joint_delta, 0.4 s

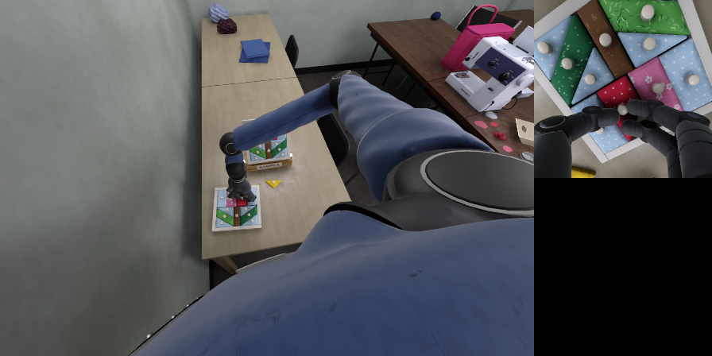R joints 66 38 -103 109 -69 -27 127, 569 -159 26, 0 0 -100, 86 51 -1, 5, tips 0 -16 159, 15 14 160, -15 9 160. Torso joints 903. Base. Head -30 58. Camera 117 -41 929, 46 -26 -85, -50 -87 0

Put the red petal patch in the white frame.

R496501499498505497495497t500501500i500497499m500500500 B500500500
